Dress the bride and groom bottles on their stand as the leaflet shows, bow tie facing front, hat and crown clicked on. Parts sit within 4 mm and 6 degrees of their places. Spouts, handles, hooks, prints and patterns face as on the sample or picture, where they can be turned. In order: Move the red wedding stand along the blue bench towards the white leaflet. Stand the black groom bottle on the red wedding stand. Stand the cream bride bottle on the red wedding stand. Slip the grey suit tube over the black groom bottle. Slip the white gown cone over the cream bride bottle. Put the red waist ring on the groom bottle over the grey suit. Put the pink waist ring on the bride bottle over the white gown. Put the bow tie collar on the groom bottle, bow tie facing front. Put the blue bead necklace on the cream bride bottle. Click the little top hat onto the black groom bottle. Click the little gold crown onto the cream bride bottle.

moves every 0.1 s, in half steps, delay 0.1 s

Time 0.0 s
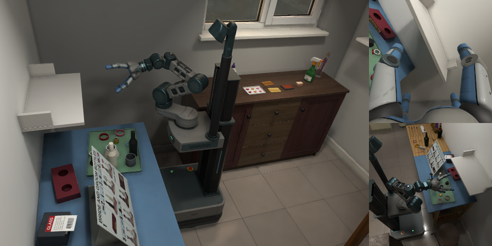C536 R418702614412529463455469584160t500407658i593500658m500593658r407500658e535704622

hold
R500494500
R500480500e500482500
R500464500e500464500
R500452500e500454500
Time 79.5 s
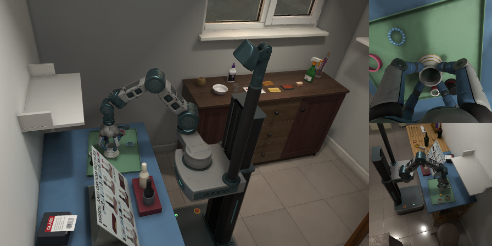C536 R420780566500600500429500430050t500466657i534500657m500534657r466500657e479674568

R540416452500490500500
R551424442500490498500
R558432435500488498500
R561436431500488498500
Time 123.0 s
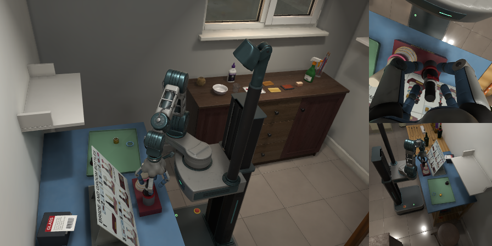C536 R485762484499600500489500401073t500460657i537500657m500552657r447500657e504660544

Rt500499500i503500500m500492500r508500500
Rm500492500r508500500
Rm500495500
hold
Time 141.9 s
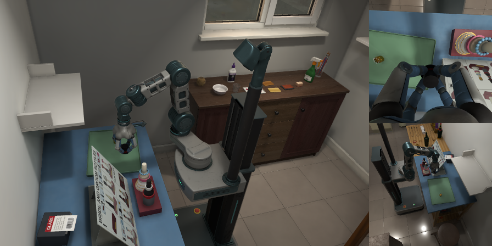C536 R447754532499600500459500409027t500478657i523500657m500523657r477500657e506658560

R566458421500490498500
R564464417500490498500
R563470415500490498500
R561478411500490498500
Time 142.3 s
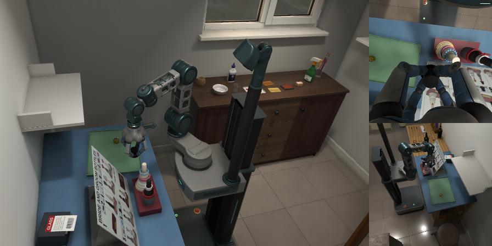C536 R460745516499600500464500407027t500478657i523500657m500523657r477500657e512658563

R558486406498492498500
R554494406498492498500e473498458
R549500409500492498500
R542508420500492498500
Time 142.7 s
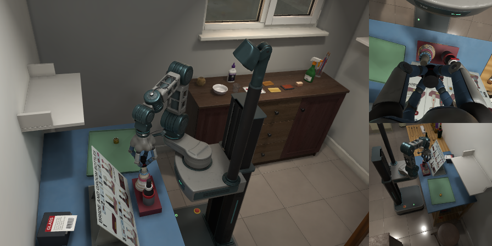C536 R473741497499600500470500404027t500478657i523500657m500523657r477500657e507658558

R530518431498494498500
R522526450498496500500
R516524470
R506516485
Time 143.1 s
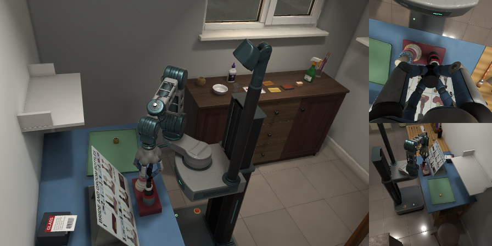C536 R480745483499600501474501403027t500478657i523500657m500523657r477500657e502658548

hold
Rt500522487i464501476r535501477
Ri464501476r535501477
R500500500i465501476r535501477
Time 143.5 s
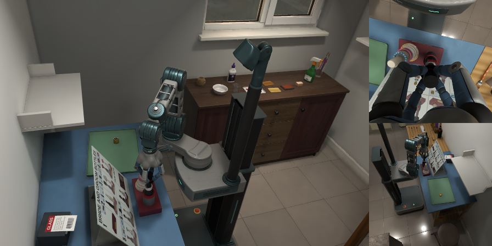C536 R481747481499600500475500403027t500478657i523500657m500523657r477500657e501658546

R500504500i465501476r535501477
R500508500500500498500i465501476r535501477
R500510500t500522488i465501477r535501477
R500510500i465501477r535501477
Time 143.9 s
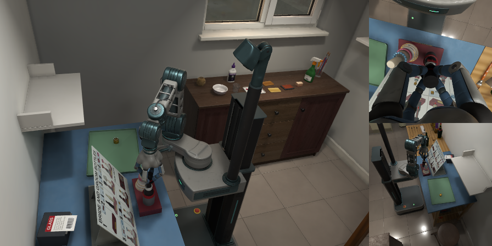C536 R481748481500600500475500403027t500478656i523500657m500523657r477500657e501658545

R500510500i465502477r535502477
R500510500i465502476r535502477
R500512500i465502476r535502477
R500512502i465502476r535502477
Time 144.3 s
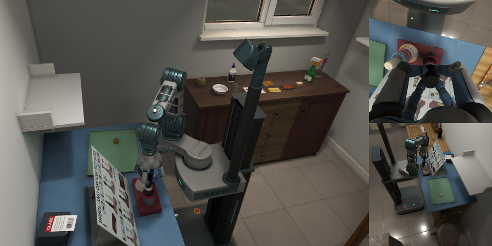C536 R481750481500600500475500403027t500478656i523500657m500523657r477500657e501658545

R500510502i465502476r535502477
R500510500i465502476r535502477
R500510500i465502477r535502477
R500514500i465502477r535502477
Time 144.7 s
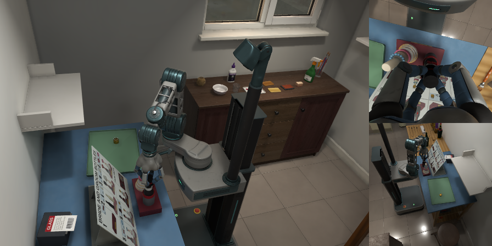C536 R481752481500600500475500403027t500478656i523500657m500523657r477500657e501658544

R500498500i465502477r535502477
Ri465502477r535502477
Ri465502477r535502477
Ri465502477r535502477
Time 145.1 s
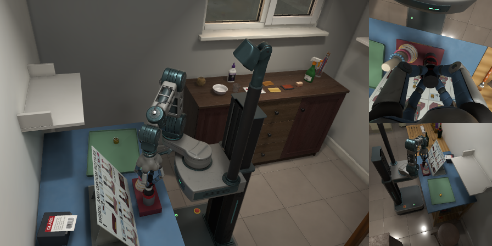C536 R481752481500600500475500403027t500478656i523500657m500523657r477500657e501658544

Ri465502477r535502477
Ri465502477r535502477
Ri465502477r535502477
R500494500i465502477r535502477
Ri465502477r535502477
R500496500i465502477r535502477
Ri465502477r535502477
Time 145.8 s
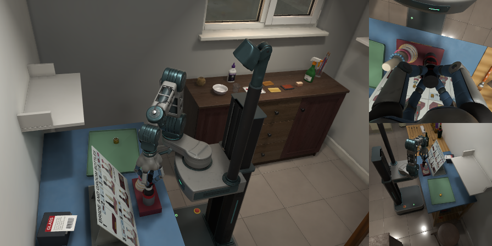C536 R481751481500600500475500403027t500478656i523500657m500523657r477500657e501658544

Ri465502477r535502477
Ri465502477r535502477
Ri465502477r535502477
Ri465502477m500464476r535502477
Ri465502477r535502477
R500502500i465502476r535502477
R500504500i465502476r535502477
Ri465502477r535502477
Ri465502477r535502477
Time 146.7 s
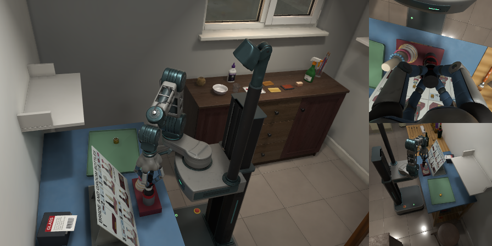C536 R481752481500600500475500403027t500478656i523500657m500523657r477500657e501658544

Ri465502477r535502477
Ri465502477r535502477
Rt500512494i479501489m500478489r521501489
Rt500501499i498500499m500498499r502500499
Rt500498500i502500500m500502500r498500500
Rt500497500i504500500m500504500r496500500
Rt500492500i508500500m500508500r492500500
Rt500491500i508500500m500508500r491500500
Rt500494500r494500500
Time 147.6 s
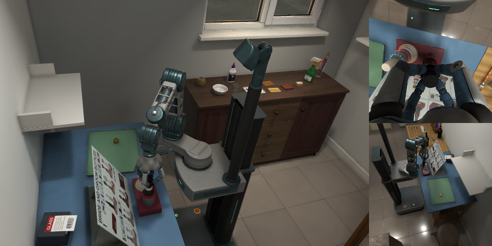C536 R481752481500600500475500403036t500472657i528500657m500528657r472500657e501658544

hold
Rm500501500
Rt500500501
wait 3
R500482500t500494500i506500500m500505500r494500500
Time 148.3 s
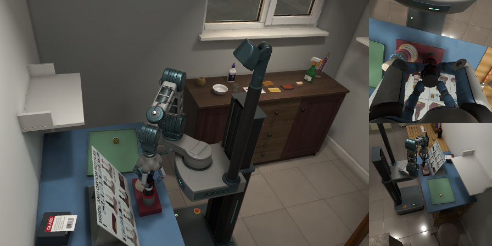C536 R481752481500600500475500403048t500466658i534500657m500534657r466500657e501658544

R498462504
R490448519500502500500
R481446540502506500500t500499500m500502500
R466462566502510500500
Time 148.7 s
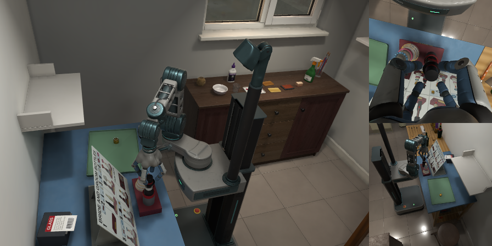C536 R480745482500600500474500403058t500461658i539500657m500538657r461500657e502658547

R453484585500512500500
R448502594500514500500
R450512597502514500500
R450520595502516500500
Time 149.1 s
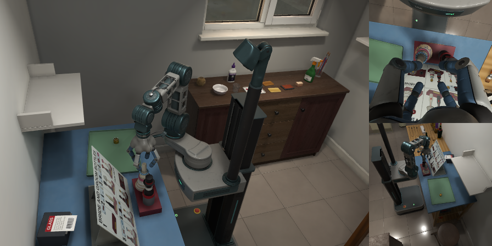C536 R471740499500600500466500406059t500461658i540500657m500539657r460500657e507658558

R448524594502516500500
R449526593500516502500
R451530593500516502500
R451532593502518502500
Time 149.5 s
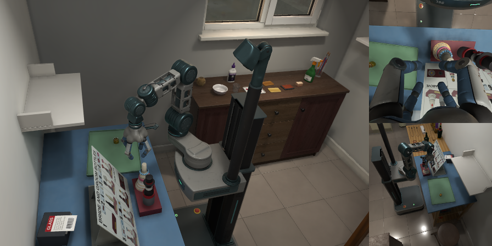C536 R460745519501600500456500410059t500461658i540500657m500539657r460500657e512658563

R451534591502518500500
R451536589502518500500
R451536591502518502500
R451538591502518502500
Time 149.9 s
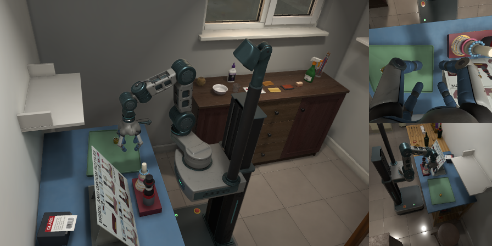C536 R450752539501600500445501417059t500461658i540500657m500539657r460500657e510658563

R451540589502518502500
R451542589502518502500e454516517
R451542589500518502500e451522524
R453544589500516502500
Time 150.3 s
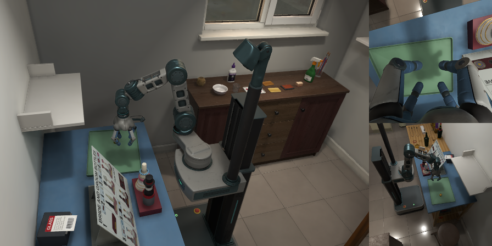C536 R440761558501600500434501425059t500461658i540500657m500539657r460500657e502660565

R451546585502516502500
R452548583502516502500
R452550583502514502500
R456554579502512500500
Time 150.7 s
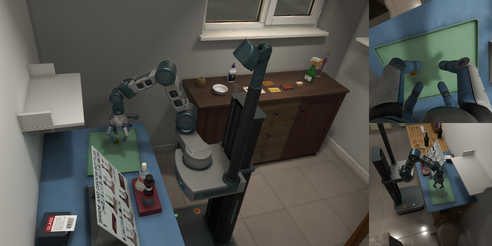C536 R430770576500600500426500433059t500461658i540500657m500539657r460500657e490665571

R459554570502510500500
R470546549502508502500
R483534528
R493518509
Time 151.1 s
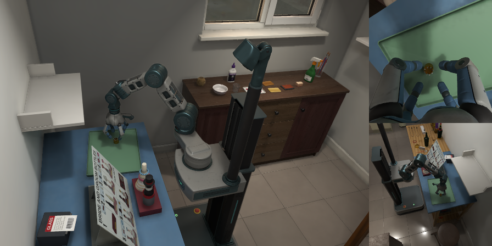C536 R422781591501600500421501439059t500461658i540500657m500539657r460500657e478673578

hold
R498500498
hold
hold
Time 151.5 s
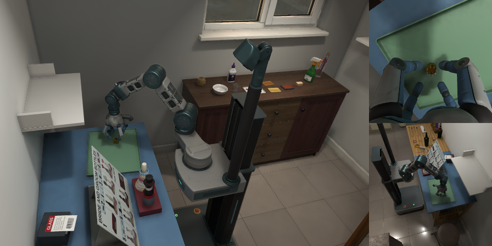C536 R421784593500600501421500439059t500461658i540500657m500539657r460500657e477675578

hold
R500516498t500506500i496500500m500495500r504500500
R498534498498500500500
R498540500t500506500i496500500r504500500
R500534502t500506500i496500500m500495500r504500500
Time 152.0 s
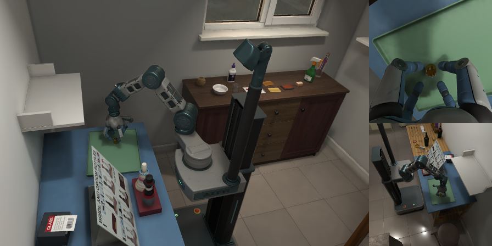C536 R421787592500600500421500439051t500465658i537500657m500536657r463500657e475676579

R502524500t500506500i496500500m500495500r504500500
R500514500t500506499i496500500r504500500
R500506500t500506499i496500500m500495500r504500500
R500502500t500505500i496500500m500495500r504500500
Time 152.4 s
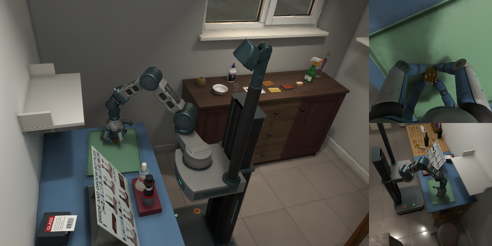C536 R421793593500600500421500439039t500472657i533500657m500531657r467500657e472679580

Rt500504500i496500500m500495500r504500500
Rt500504500i496500500m500495500r504500500
Rt500502500i496500500m500495500r504500500
Rt500499500i496500500m500501500r504500500
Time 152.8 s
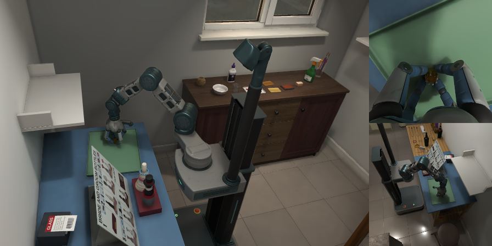C536 R421793593500600500421500439029t500478657i528500657m500526658r472500657e472679580

Ri496500500r504500500
Ri501500500m500501499r504500500
R500496500i501500500r504500501
R500482500t500501500i498500500m500498500r501500500
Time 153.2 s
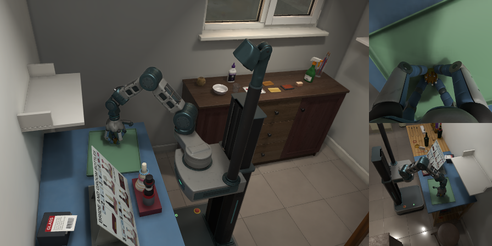C536 R421793593500600500421500439031t500477657i525500658m500527658r476500657e472679580

R502464498t500510495i483500493m500484493r513500493
R510442485500498500500t500517491i472500486m500473486r524500486e535472490
R518426468500494500500t500517491i472500485m500473485r525500485e549462482
R530424449500492500500t500517491i471500483m500472484r526500484e556456472
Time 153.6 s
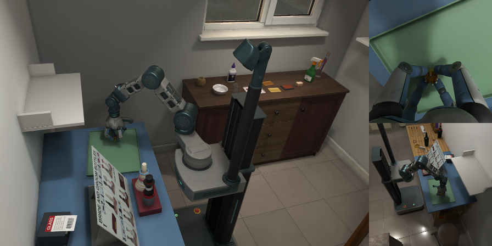C536 R421786591500600500421500439026t500479656i524500657m500524657r479500656e477675578

R538432434500490498500t500519490i468500481m500469482r529500482
R545440425500488498500t500521488i465500478m500466479r532500479
R548446421500486498500t500522488i464500477m500465478r533500478
R548450419498486498500
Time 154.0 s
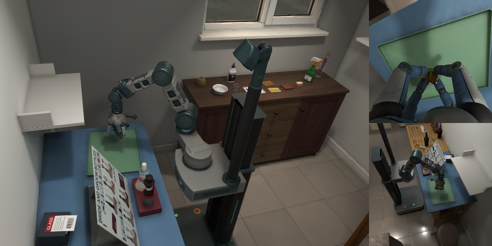C536 R429771579499600501425500433025t500480656i523500657m500524656r479500656e489666572

R548454417498486498500
R550458415498484498500
R551460413500484500500
R551464413500484500500
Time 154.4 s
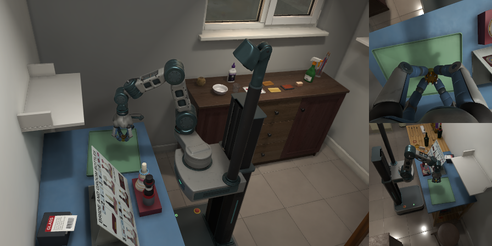C536 R440761562500600501433500426025t500480656i523500657m500523656r479500656e502660566

R551466413498484498500
R551466411498484498500
R551468411498486498500
R553470410498486498500
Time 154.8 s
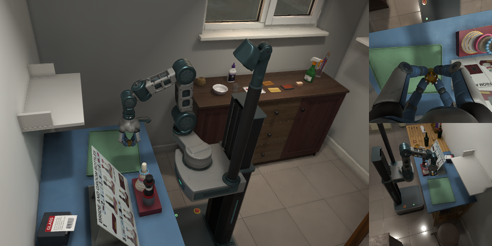C536 R450753543499600501442500419025t500480656i523500657m500523656r479500656e513658565

R553472410500486498500
R553476410500486498500
R551478409498488498500
R551484413498490498500
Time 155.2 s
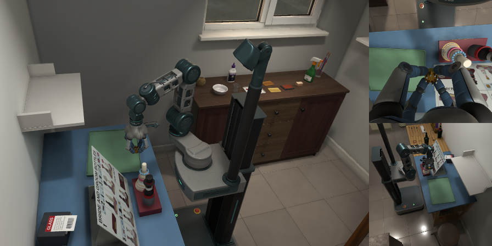C536 R462747524499600501450500413025t500480656i523500657m500523656r479500656e516658566

R546490421498490498500
R535502440500492498500
R521510462
R510508483498498500500
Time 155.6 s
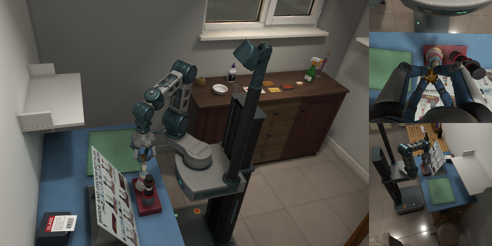C536 R471745509500600501456501410025t500480656i523500657m500523656r479500656e511658564

R503504494t500521488i464500476r532500479
hold
hold
hold
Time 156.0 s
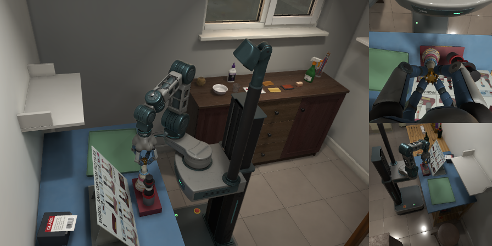C536 R473747506500600500457500410025t500480656i523500657m500523656r479500656e510658563

R500504502
R498508502
R498510500
R500510500
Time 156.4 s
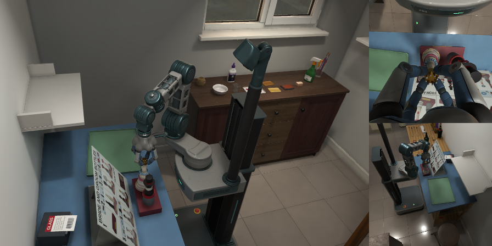C536 R472747506500600500457500410025t500480656i523500657m500523656r479500656e510658563

R500510500
R500512500
R500512500
R500510500
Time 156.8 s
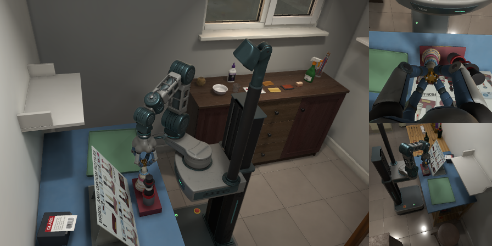C536 R472750506500600500457500410025t500480656i523500657m500523656r479500656e510658562

R500510500
R500512500
R500512500m499465477
R500512500
